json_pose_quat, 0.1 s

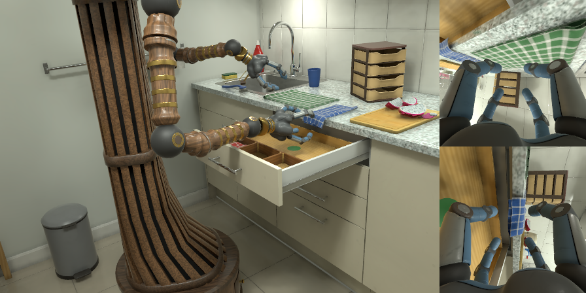R 617 -35 894, 89 41 -18, 41 -59 69, 95, tips 0 -57 178, 57 0 178, 0 58 178, -58 0 178. L 603 289 1019, 76 -15 -64, -38 70 -61, 72, tips 0 46 179, 46 0 179, 0 -46 179, -46 0 179. Base. Camera 101 -1552 1413, 9 93 -35, 99 -13 -8
{"right": {"position": [0.617, -0.035, 0.894], "rotation": [0.113, 0.630, 0.437, 0.632], "gripper": 0.095, "thumb": [0.000, -0.057, 0.178], "index": [0.057, 0.000, 0.178], "middle": [0.000, 0.058, 0.178], "ring": [-0.058, 0.000, 0.178]}, "left": {"position": [0.603, 0.289, 1.019], "rotation": [0.363, -0.317, 0.848, -0.222], "gripper": 0.072, "thumb": [0.000, 0.046, 0.179], "index": [0.046, 0.000, 0.179], "middle": [0.000, -0.046, 0.179], "ring": [-0.046, 0.000, 0.179]}, "base": [0.000, 0.000, 0.000]}

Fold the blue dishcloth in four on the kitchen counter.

{"right": {"position": [0.632, -0.027, 0.892], "rotation": [0.113, 0.630, 0.438, 0.632], "index": [0.058, 0.000, 0.178]}, "left": {"index": [0.045, 0.000, 0.179]}}
